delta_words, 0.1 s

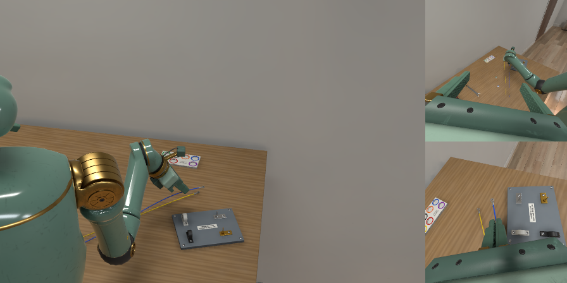R -27 1217 1555, 57 77 28, 45 -1 -89, 2. L -463 844 1362, 67 50 55, 48 28 -83, 110. Base. Camera 1306, 3 56 83, 100 -5 0

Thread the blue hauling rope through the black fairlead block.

R left 9 up 31 near 11 tipnear 1 cw 4 open 2 L right 0 B500500500
